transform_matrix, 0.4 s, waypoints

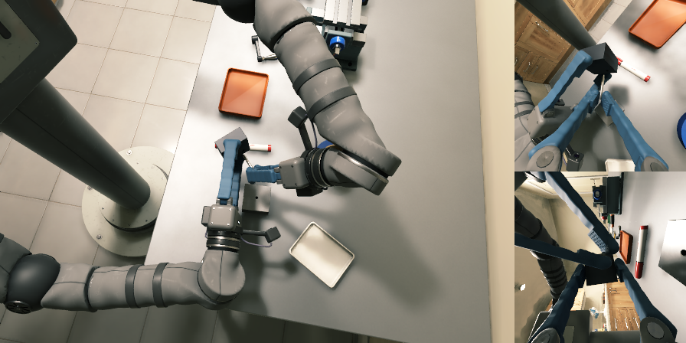R 481 131 112, -42 91 0, 11 5 -99, 59. L 540 119 107, -62 -16 -77, 44 74 -51, 4. Camera 629 -73 748, -13 29 -95, 86 51 4
right matrix: 0.899 0.113 -0.424 0.481 0.420 0.052 0.906 0.131 0.125 -0.992 -0.001 0.112; gripper: 0.059
left matrix: -0.648 0.442 -0.620 0.540 0.655 0.739 -0.157 0.119 0.389 -0.508 -0.768 0.107; gripper: 0.004

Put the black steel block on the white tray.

right matrix: 0.899 0.110 -0.424 0.480 0.420 0.057 0.906 0.131 0.124 -0.992 0.005 0.114; gripper: 0.049
left matrix: -0.653 0.436 -0.619 0.537 0.649 0.743 -0.162 0.126 0.389 -0.508 -0.769 0.105; gripper: 0.000
